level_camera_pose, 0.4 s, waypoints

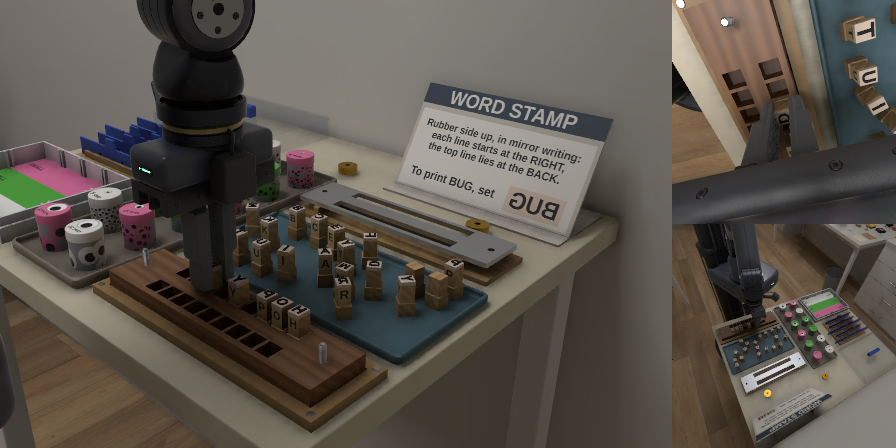R -105 293 544, -1 100 0, 67 1 74, 12. Base. Camera 333, 0 41 91, 100 -1 0
R474573386499600500567501574012 B500500500

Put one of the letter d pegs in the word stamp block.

R474573386499600500567501574027
